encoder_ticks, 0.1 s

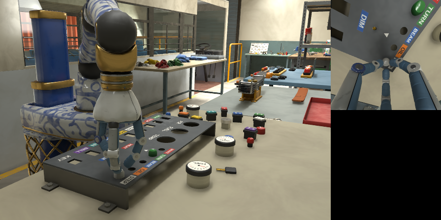R joints 43 56 -1 48 0 76 -40, 511 -429 80, 0 -1 -100, 100 -6 0, 18, tips 0 -15 147, 16 9 146, -15 9 146. Torso joints 495. Base. Camera 847 -855 322, -46 85 -24, 88 48 1
2537,2683,2037,2597,2052,2910,1588,18,0,-15,147,16,9,146,-15,9,146,495,0,0,2048

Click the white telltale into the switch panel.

2536,2683,2037,2589,2052,2919,1589,9,0,-11,147,12,7,146,-11,6,146,495,0,0,2048
